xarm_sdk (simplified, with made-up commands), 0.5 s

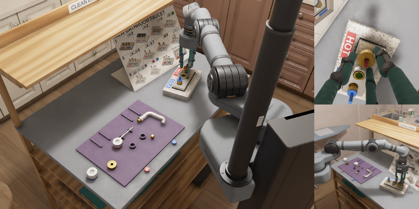R 706 -19 82, 0 0 -100, 36 -93 0, 43. Base. Camera -472 540 1072, 68 -23 -70, -32 -95 0
arm.set_servo_cartesian([706.0, -19.1, 82.3, -179.8, -0.2, 20.9])
arm.set_gripper_position(285)
base.move(0.0, 0.0, 0.0)

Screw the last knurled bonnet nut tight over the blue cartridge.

arm.set_servo_cartesian([689.0, 0.6, 141.8, -179.8, -0.4, 34.6])
